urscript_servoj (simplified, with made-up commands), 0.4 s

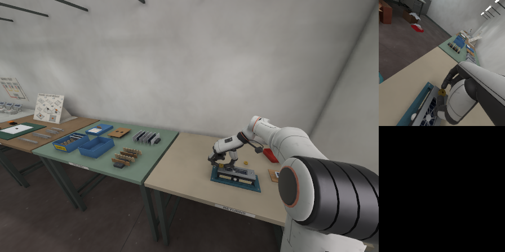R joints 7 15 92 10 96 -133, 574 80 63, -1 4 -100, 4 100 4, 13, tips 24 43 154, 25 89 156, 9 64 89, -14 60 80, -31 59 72. Torso joints 279. Base. Camera 32 170 576, 88 14 -45, 15 -99 0
servoj([0.1208, 0.2657, 1.5980, 0.1820, 1.6820, -2.3177])
rq_move(231)
set_thumb([0.024, 0.043, 0.154])
set_index([0.025, 0.089, 0.156])
set_middle([0.009, 0.064, 0.089])
set_ring([-0.014, 0.060, 0.080])
set_little([-0.031, 0.059, 0.072])
set_torso([0.279])
set_base([0.000, 0.000, 0.0000])

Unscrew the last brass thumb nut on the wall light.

servoj([0.1025, -0.0137, 1.9344, 0.4305, 1.0516, -1.5708])
rq_move(225)
set_thumb([0.024, 0.041, 0.154])
set_index([0.025, 0.092, 0.156])
set_middle([0.009, 0.063, 0.097])
set_ring([-0.014, 0.058, 0.089])
set_little([-0.030, 0.056, 0.079])
set_base([0.000, 0.000, 0.0001])
